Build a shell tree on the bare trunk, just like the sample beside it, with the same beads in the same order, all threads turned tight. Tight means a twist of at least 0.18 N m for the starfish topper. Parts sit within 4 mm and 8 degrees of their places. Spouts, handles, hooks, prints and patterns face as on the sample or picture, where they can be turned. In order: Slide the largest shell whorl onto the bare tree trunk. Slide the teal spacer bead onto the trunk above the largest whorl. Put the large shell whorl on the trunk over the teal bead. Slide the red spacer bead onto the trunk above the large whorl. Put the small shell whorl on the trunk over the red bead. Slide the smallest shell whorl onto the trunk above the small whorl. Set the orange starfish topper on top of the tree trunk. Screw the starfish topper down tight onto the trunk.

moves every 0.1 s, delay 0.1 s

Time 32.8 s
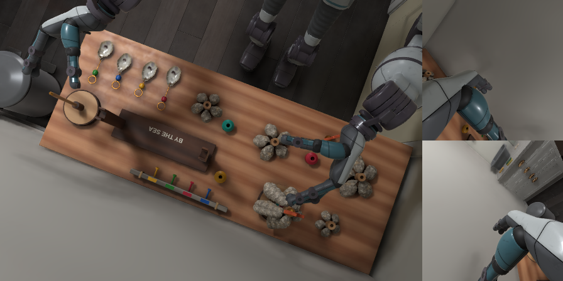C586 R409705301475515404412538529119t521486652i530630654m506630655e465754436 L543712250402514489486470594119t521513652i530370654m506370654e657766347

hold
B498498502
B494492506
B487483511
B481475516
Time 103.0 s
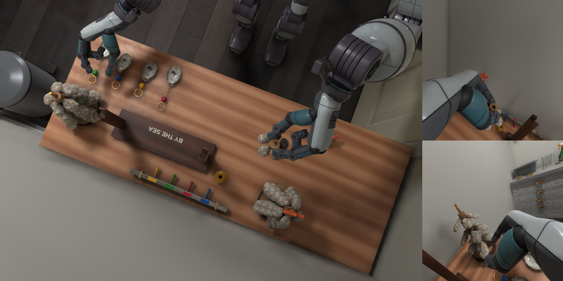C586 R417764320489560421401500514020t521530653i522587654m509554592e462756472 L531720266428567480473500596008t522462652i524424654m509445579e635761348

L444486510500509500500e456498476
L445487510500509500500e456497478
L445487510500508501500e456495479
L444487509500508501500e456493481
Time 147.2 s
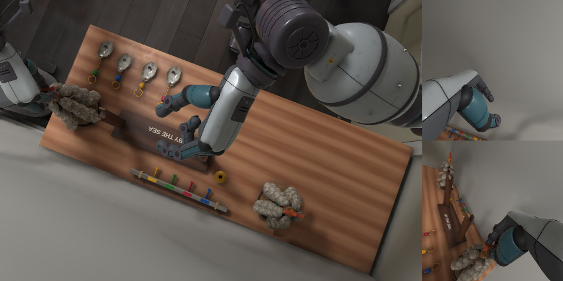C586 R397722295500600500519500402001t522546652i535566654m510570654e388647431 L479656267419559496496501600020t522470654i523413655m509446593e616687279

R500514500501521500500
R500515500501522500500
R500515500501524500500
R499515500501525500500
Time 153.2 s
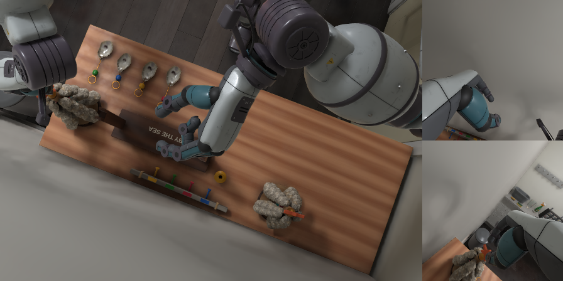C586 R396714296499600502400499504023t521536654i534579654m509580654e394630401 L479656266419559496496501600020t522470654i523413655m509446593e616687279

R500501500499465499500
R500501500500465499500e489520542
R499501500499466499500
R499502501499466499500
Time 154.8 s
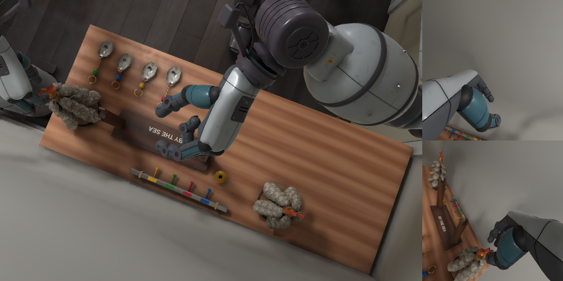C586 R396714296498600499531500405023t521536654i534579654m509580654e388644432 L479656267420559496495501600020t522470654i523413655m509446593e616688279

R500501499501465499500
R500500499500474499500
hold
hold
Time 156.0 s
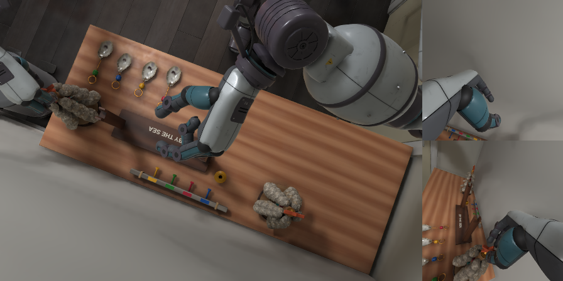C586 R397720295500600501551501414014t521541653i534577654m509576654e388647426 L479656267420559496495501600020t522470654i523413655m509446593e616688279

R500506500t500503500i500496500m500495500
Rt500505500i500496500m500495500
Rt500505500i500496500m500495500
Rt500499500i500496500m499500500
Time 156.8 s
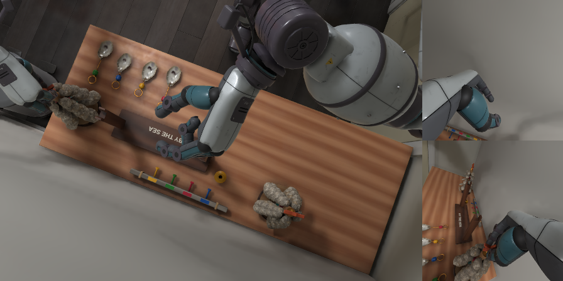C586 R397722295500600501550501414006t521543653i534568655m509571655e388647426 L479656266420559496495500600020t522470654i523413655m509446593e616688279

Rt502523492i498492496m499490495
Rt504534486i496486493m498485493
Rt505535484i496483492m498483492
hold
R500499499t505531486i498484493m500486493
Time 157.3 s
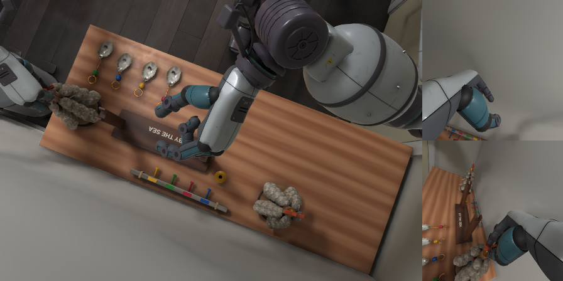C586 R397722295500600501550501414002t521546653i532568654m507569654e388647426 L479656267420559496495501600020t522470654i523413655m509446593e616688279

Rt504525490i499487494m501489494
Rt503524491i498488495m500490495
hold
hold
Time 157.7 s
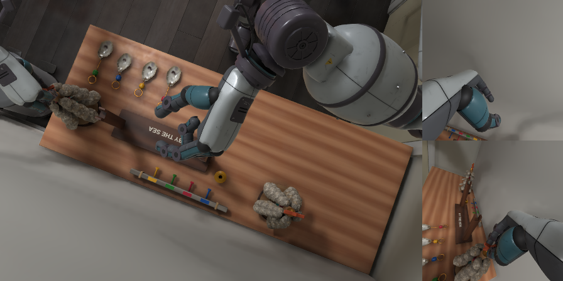C586 R397722295500600501550501414002t521546653i533568654m509569654e388647426 L479656267420559496495501600020t522470654i523413655m509446593e616688279

R500499500t503527489i497486494m499488494
R500504500500504500500t503528488
R500512500500512500500t503524491i498488495m499490495
R500516500500518500500t503526490i498487495m499489495e500498508
R500515500500520500500t504530488i497486495m499487494e500498509
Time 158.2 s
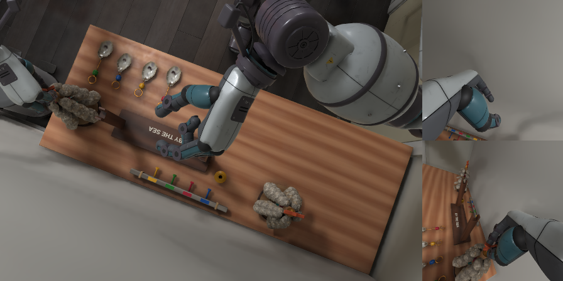C586 R397722295500600500538500407002t521546653i533568654m508569653e388647428 L479656267419559496496501600020t522470654i523413655m509446593e616687279

R499515500500521500500t505533485i497485494m499486493e500498510
R499515500501521500500t505535484i497484493m499485492e500499508
R499515500501521500500e500499506
R499515500501521500500e500500504
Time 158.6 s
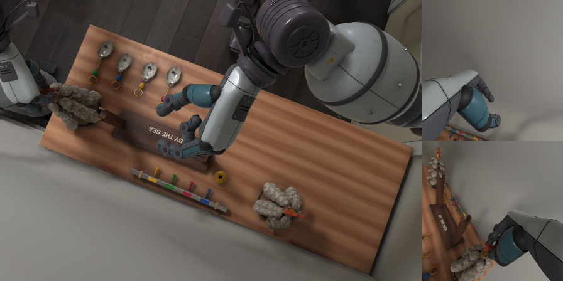C586 R397722295500600500510500400001t521546653i534567654m508568653e388645431 L479656267419559496496501600020t522470654i523413655m509446593e616688279

R499515501500522500500e500500504
R499515501501524500500e500500502
R500515500501525499500e500499497
R500514500501526500500
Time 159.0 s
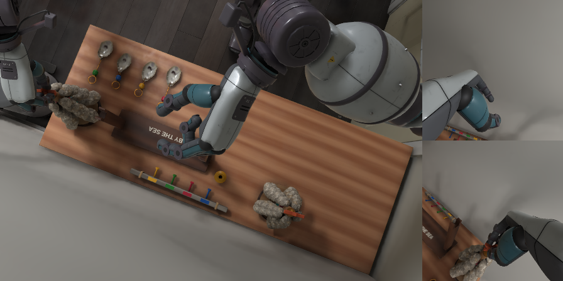C586 R397723295501600500478500403001t520546652i534567654m508569653e388644432 L480656267419559496495501600020t522470654i523413655m509446593e616688279

R500514500501527500500
R499514500501527500500
R499514500501526500500
R500514500501526500500e501497481
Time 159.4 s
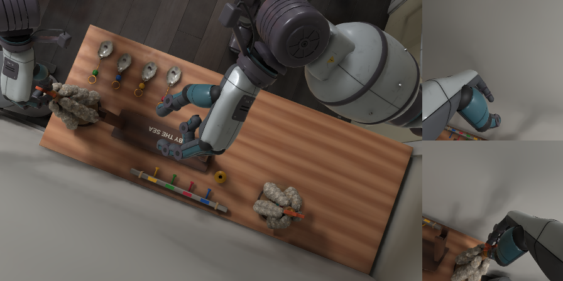C586 R397723295501600500444500417001t520546652i534567654m508569653e388644429 L480656267419559496495501600020t522470654i523413655m509446593e616688279

R500514500501527500500e501496479
R500514500501527500500e501498477
R500514500501527500500e501500475
R500514500501526500500e503498471
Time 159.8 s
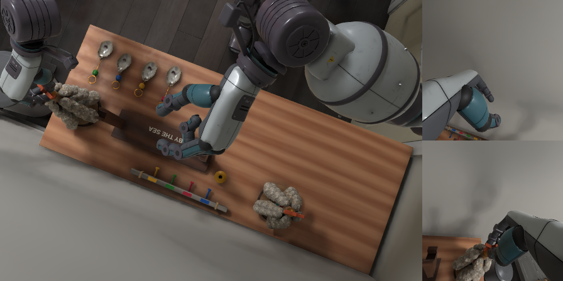C586 R397723296501600499418500443001t520546652i534567654m508569653e389642421 L480656267420559496495500600020t522470654i523413655m509446593e616688279

R500514500502526500500e503496472
R499514500502526500500e504497469
R500514500502521500500
R500514500501512500500
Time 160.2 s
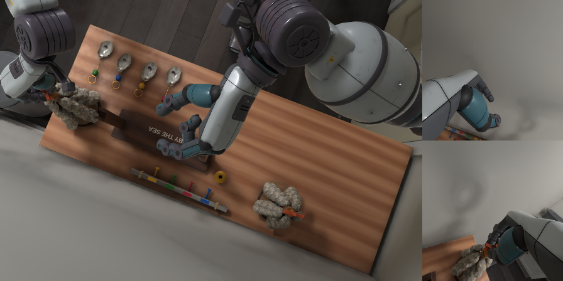C586 R397723296500600499404500473001t520546652i534567654m508569653e390640411 L480656267419559496495501600020t522470654i523413655m509446593e616688279

hold
R499514500
hold
R500514499502501499500
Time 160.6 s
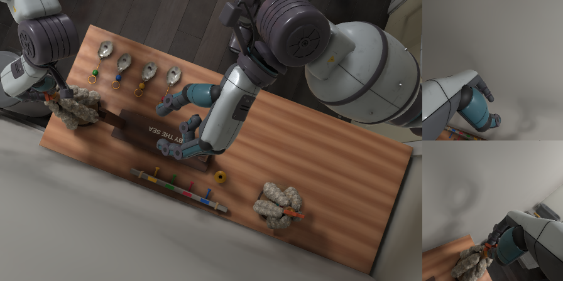C586 R397723296500600498403500477001t520546652i534567654m508569653e390640410 L479656267419559496495501600020t522470654i523413655m509446593e616687279

R499516500501508499500
R499518500501515500500
R499518500501519500500
R499518500502521499500e505502475
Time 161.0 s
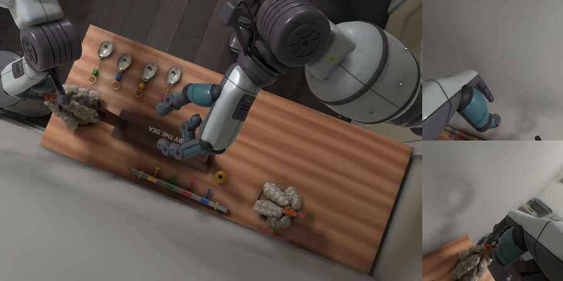C586 R397723296500600498400500493001t520547652i534567654m508569653e391640405 L480656267419559496495501600020t522470654i523413655m509446593e616687279

R499518500502522499500e506502474
R499518500502521499500e506503475
R499518500501521499500e506505477
R499518500501521499500
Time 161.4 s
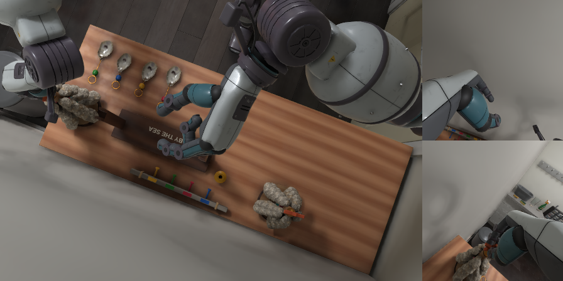C586 R397723296500600498402501522001t520547652i534567654m508569653e394639397 L480656267419559496495501600020t522470654i523413655m509446593e616687279

R499518500501523500500
R499518500502525500500
R499518500502526499500
R499518499502526499500e507508477
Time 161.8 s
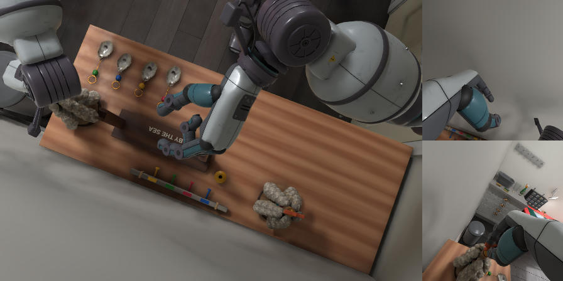C586 R397723296500600498415501553001t521547652i534567654m508570653e396641389 L480656267419559496495501600020t522470654i523413655m509446593e617687279

R499518500501527499500e507508478
R499518500501527499500e507510480
R499518500501527499500e507508481
R499518500502524499500e508501482
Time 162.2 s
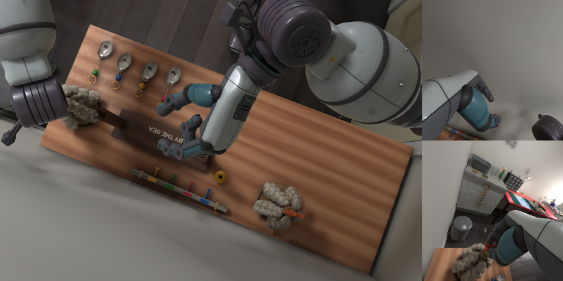C586 R397723296499600498440502580001t521547652i534567654m508570653e399642383 L480655267419559496495501600020t522470654i523413655m509446593e616687279

R499518500502516499500e506499486
hold
hold
hold
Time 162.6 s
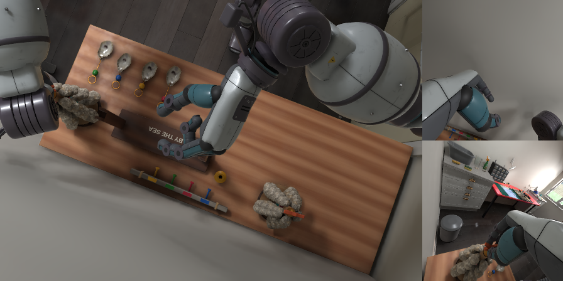C586 R397723296499600498452501588001t521547652i534567654m508569653e400640380 L480656267419559496495501600020t522470654i523413655m509446593e616687279

R499516500t504526489i497488495m500488495
R499513500501499500500t501509497i499496498m500496498
R499508500t500499500i500501500m499500500
R499503500m499501500
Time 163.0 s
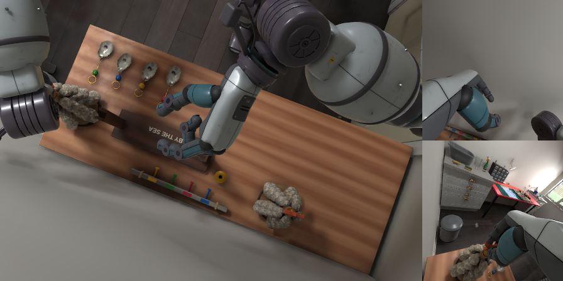C586 R397723296499600499451501587003t521545652i534568654m509570653e400640380 L479656267419559496495501600020t522470654i523413655m509446593e616688279

R499500500500499499500i500501500e501495500
R499498500t500500499m500501500e502490499
R500492500t500498500i500503500m500503500e503485499
R501488500t501494500i500509500m500508500e503487498
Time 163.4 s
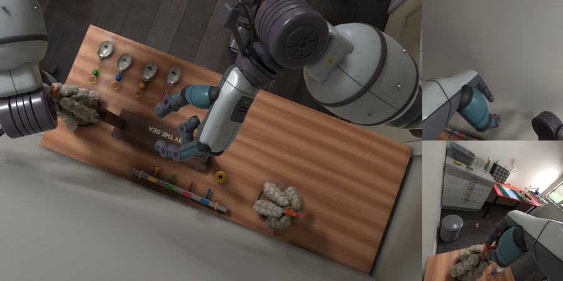C586 R397721296500600499450501587008t520543652i534570654m508572653e400637380 L479656267420559496495501600020t522470654i523413655m509446593e616687279

R500481499501496500500t501489500i500512500m500511501e502487501
R500482500502491499500t501497501i500504501m501503502e501489502
R500489500502480499500t500498501i500502501m501502501e498491508
R500496500501470500500m501499500e494493517
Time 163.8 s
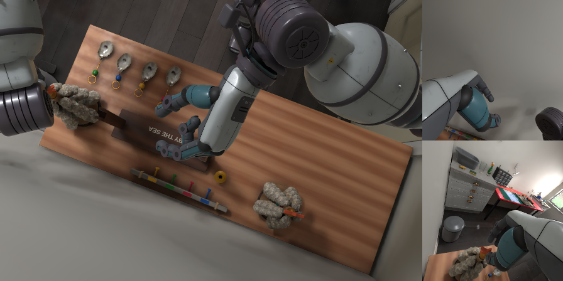C586 R397714296501600500439500579022t521536653i534579655m509580655e401631382 L479656267419559496496501600020t522470654i523413655m509446593e616687279

R500501501500465500500i499501500e492494522
R500502501500464500500
R500501500500464500500
R500502500500463500500e490499531
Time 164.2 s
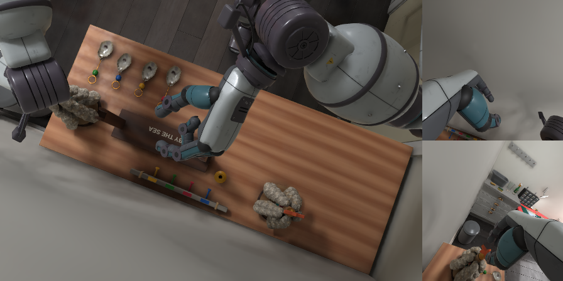C586 R397713296500600501409500540024t521536653i533580655m509580654e397630391 L479656267419559496496501600020t522470654i523413655m509446593e616687279

R500502500499463500500
R500501500499464500500e490501537
R500502501499464500500
R500501500499464499500e489516541
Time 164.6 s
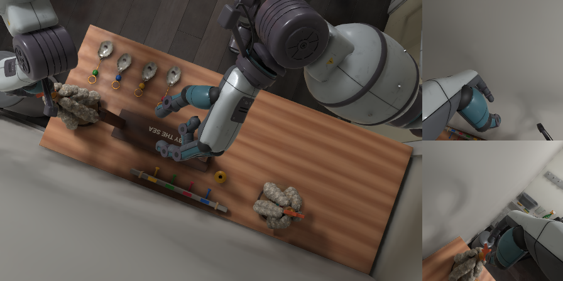C586 R397713296499600501400499490024t521536653i533580655m509580654e393630405 L479656267419559496496501600020t522470654i523413655m509446593e616687279

R500502501499464499500
R499502500499464499500
R499500500499464500500
R500501500499464499500
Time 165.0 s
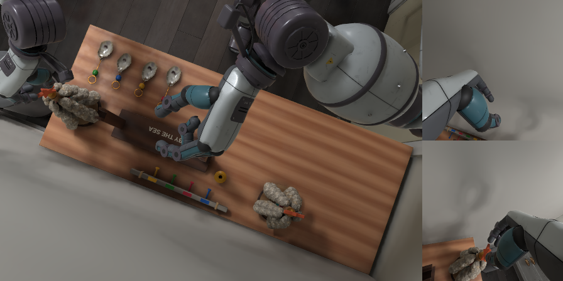C586 R397714296499600501418500443024t521536653i533580655m509580654e390636420 L479656267419559496496501600020t522470654i523413655m509446593e616687279

R500501500499464499500
R499501500499463499500e499507528
R498501500499463499500
R498500500499464498500
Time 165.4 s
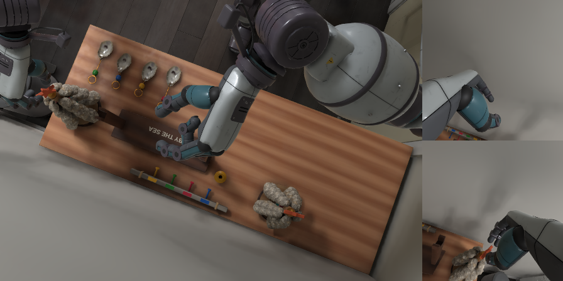C586 R397714295498600501457500410024t521536653i533580655m509580654e389639432 L479655267419559496496501600020t522470654i523413655m509446593e617687279

R499502500500466498500
R499501500499467499500
R499500499499467499500
R499501499500468499500e499509494
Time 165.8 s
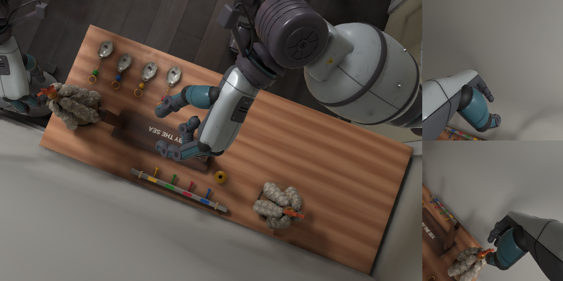C586 R397714296498600500498500400024t521536653i533580655m509580654e389641434 L479656267420559496495501600020t522470654i523413655m509446593e617687279

R499500499500468498500e498516488
R500501500501466498500
R499501499500472499500
R500498498500485499500
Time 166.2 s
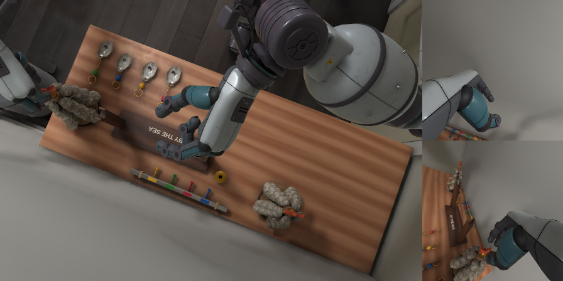C586 R397714295499600499546500411024t521536653i533580655m509580654e388647429 L479656266420559496495501600020t522470654i523413655m509446593e616687279

hold
hold
hold
R500509500
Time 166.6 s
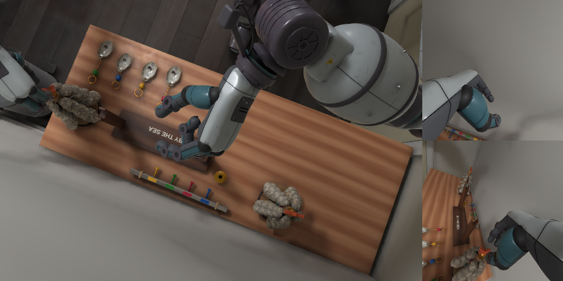C586 R397714295499600499549500413024t521536653i533580655m509580654e388647428 L479656267420559496495501600020t522470654i523413655m509446593e616687279

R501517499501502499500t500503500i500498500m500499500
R501521500t500506500i500495500m500495500
R500517500t500506500i500495500
R500511500t500506500i500495500m500495500
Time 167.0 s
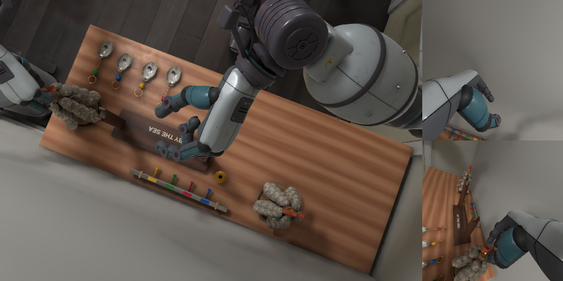C586 R397721295500600500548500412015t521541654i533576655m509576654e388649427 L479656266420559496495500600020t522470654i523413655m509446593e616687279

R500505500t500505500i500495500m500495500
Rt500505500i500494500m500495500
Rt500500499i500494500m500495500
Ri500494500m499500500
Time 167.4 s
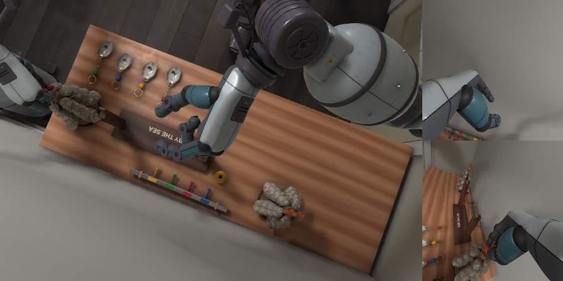C586 R397722295500600500548500412006t521544654i533569655m510571655e388649427 L479656267420559496495501600020t522470654i523413655m509446593e616687279

Rt501508498i500497499m499497499
Rt502523493i498492496m499491496
Rt504535486i497486493m499485492
Rt505537483i496483492m499483491
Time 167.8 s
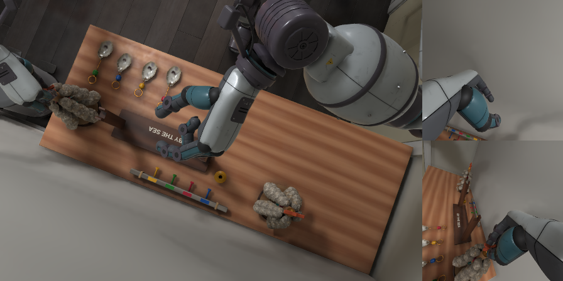C586 R397722295500600500548500412002t521547653i534568655m509571654e388649427 L479656267420559496496501600020t522470654i523413655m509446593e616687279

hold
Rm497483491
R501505500500504500500
R501513500500512500500
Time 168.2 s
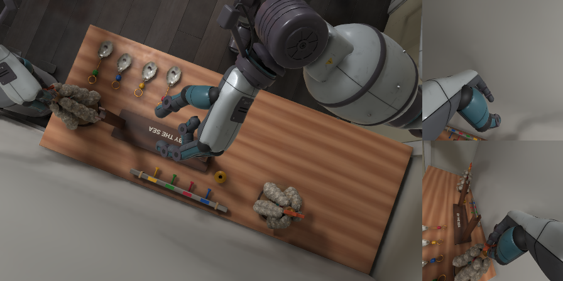C586 R397722295500600500546500411001t521547653i533568654m508570654e388649428 L479656267420559496495501600020t522470654i523413655m509446593e616687279

R500517500500518500500
R500517500500520500500e500498509
R499516500501521500500e500497508
R499516499501521500500e500498507
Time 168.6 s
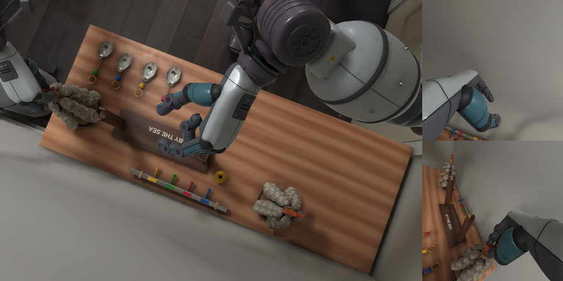C586 R397722295500600499521499402001t521547653i532568654m507570654e388648431 L480656267419559496496501600020t522470654i523413655m509446593e616688279

R499516500501521500500e500501505
R499516500500520500500e500500504
R499516500501522500500
R500516500501524499500
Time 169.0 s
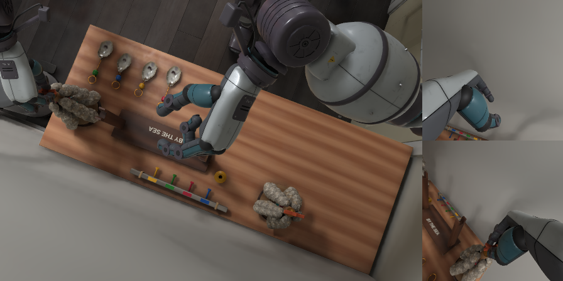C586 R397722295500600499492499400001t521547653i532568654m507570654e388647433 L480656267419559496496501600020t522470654i523413655m509446593e616688279

R500516500501526500500
R499516500501526500500
R499516500501526500500
R500516500501526500500e500499487
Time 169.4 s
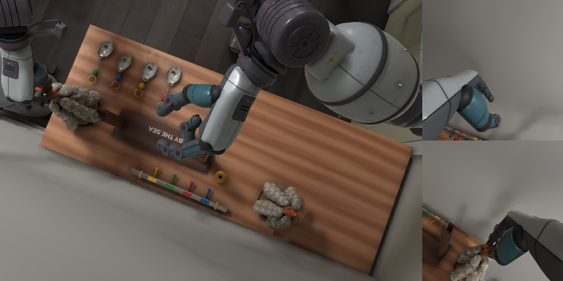C586 R397722295500600499458499409001t521547652i532568654m507570654e388647432 L480656267419559496495501600020t522470654i523413655m509446593e616688279

R500516500501527500500e500498484
R500516500501527500500e500498481
R500516500501527500500e500500479
R500516500501526500500e501500476
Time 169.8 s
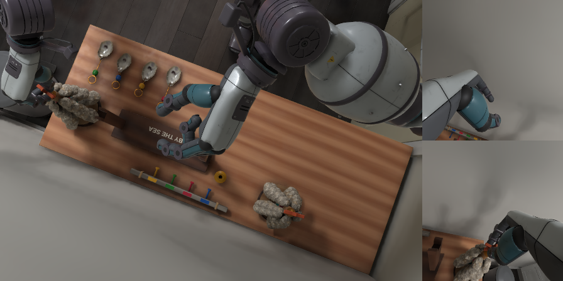C586 R397722296500600498428499431001t521548652i532568654m507570654e388645425 L480656267420559496495500600020t522470654i523413655m509446593e616688279

R500516500501526500500e502499473
R500516500502526500500
R500516500502521500500
R500516500502512499500
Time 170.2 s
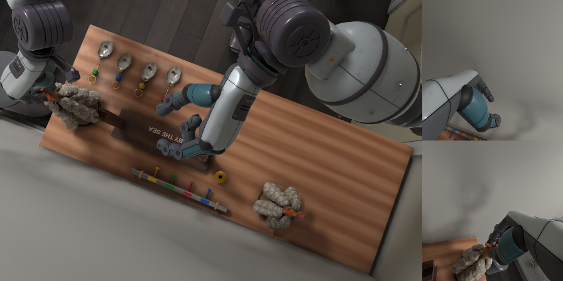C586 R397722295499600498409499459001t521548652i532568654m507570654e389644416 L480656267419559496495501600020t522470654i523413655m509446593e616687279

hold
hold
R500516500501500500500
hold
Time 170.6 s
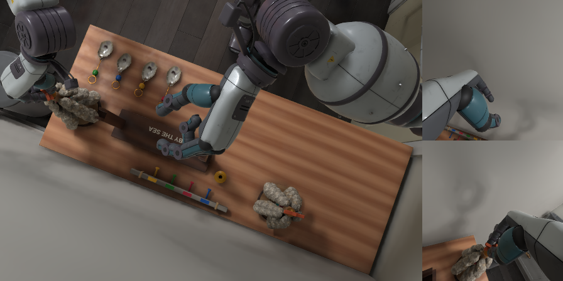C586 R397722296500600499408499462001t521548652i532568654m507571654e389644415 L479656267419559496495501600020t522470654i523413655m509446593e616687279

hold
R499517500501508499500
R499518500501515499500
R500519500502520499500
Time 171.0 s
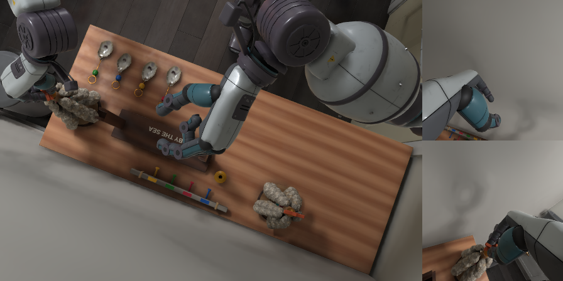C586 R397722296500600498404499471001t521548652i532568654m507570654e390644412 L480656267419559496495501600020t522470654i523413655m509446593e616687279

R500519500502521499500e504501475
R500519500502521499500e505501474
R500518500501521500500e505502475
R500518500501521500500e505505476
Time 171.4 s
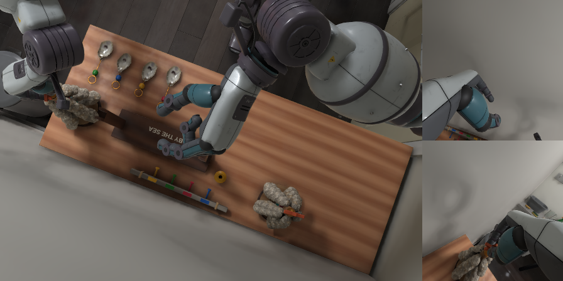C586 R397723295499600498400499499001t521548652i532569654m507571654e391643404 L480656267419559496495501600020t522470654i523413655m509446593e616687279

R500519500502521499500e505506476
R500519500502523499500e506506475
R500519500502525499500e507507474
R500518500502526499500e508507473
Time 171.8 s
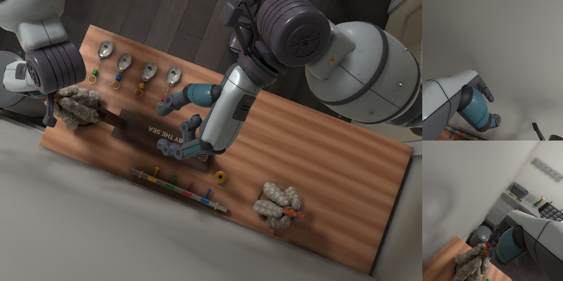C586 R397723296499600498405500531001t521548652i532569654m507571653e394643395 L480656267419559496495501600020t522470654i523413655m509446593e616687279

R500518500502527499500
R500519500501527499500
R500519500501526499500e507510478
R500519500501526499500e508501479
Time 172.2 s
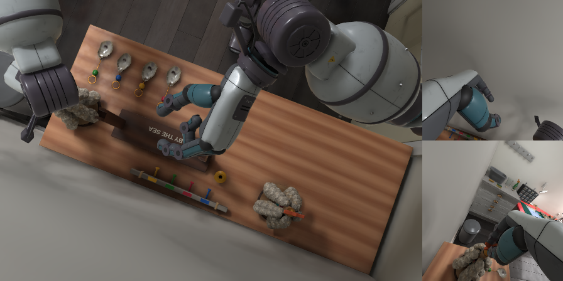C586 R397722296499600498422500563001t522548652i532569654m507570653e396645387 L480656267419559496495501600020t522470654i523413655m509446593e616687279

R500519500502525499500e510493477
R500518500502516499500e507495484
hold
R500518500501501499500
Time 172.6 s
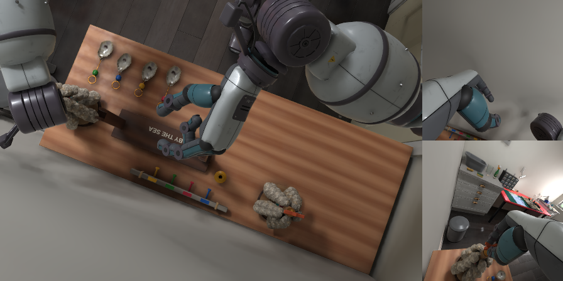C586 R397722295499600499439500579001t522548652i532569654m507570653e399641382 L480656267419559496495500600020t522470654i523413655m509446593e616687279

hold
hold
R500516500t502518494i499491497m500491497
R500514500501499499500t500501500i500499500m500499500
R500510500t500499500i500501500m500501500
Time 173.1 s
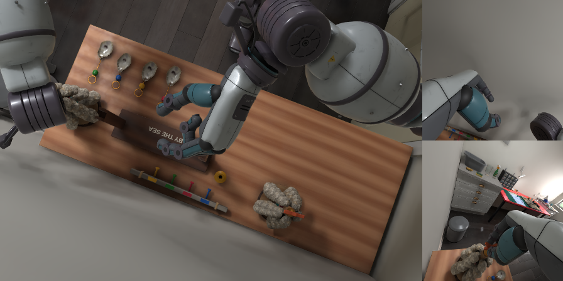C586 R397722295499600499439500579001t522548652i533569654m508570653e399641381 L480656267419559496495501600020t522470654i523413655m509446593e616687279

R500505500501499499500
R500502500t500500499i500501500m500501500
R500500500t500499500i500501500m500501500
R500494500t500495500i499505500m500505500e502489500
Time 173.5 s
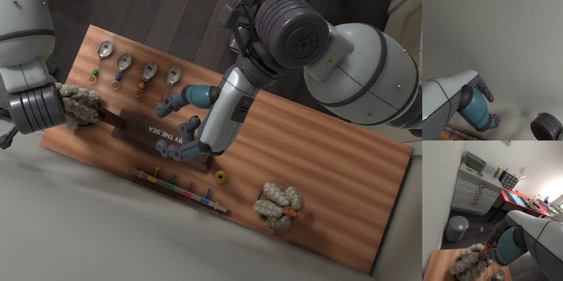C586 R397722296499600500438500578006t522545652i533571655m508572654e399641382 L479656267420559496495501600020t522470654i523413655m509446593e616687279

R500488500500499500500t499490500i500511499m500510500e503481500
R500481500500496499500t499489501i501511500m501510501e503478501
R501482500501491498500t500497501i501502501m501502501e500486505
R500488499501480499500t500499500i501499500m501500500e496492513
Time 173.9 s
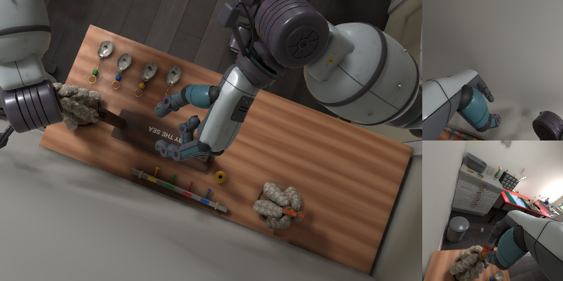C586 R397716296500600500435500576026t521535653i533582654m508582654e399634383 L479656267420559496495501600020t522470654i523413655m509446593e616687279

R500497500501470499500t500501500i500498500m500498500e493495520
R499502501501465500500m500499500
R500501500500464500500e491496528
R500502501499463500500
